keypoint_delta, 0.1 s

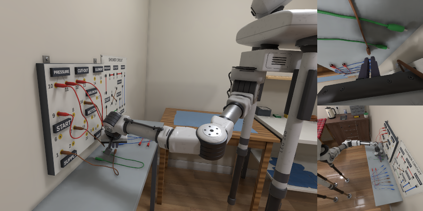R -189 403 779, -12 76 64, -98 -1 -18, 6. Base. Camera 1247, 1 24 97, 100 -6 0

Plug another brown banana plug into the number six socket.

R494505499517500500508500503 B500500500
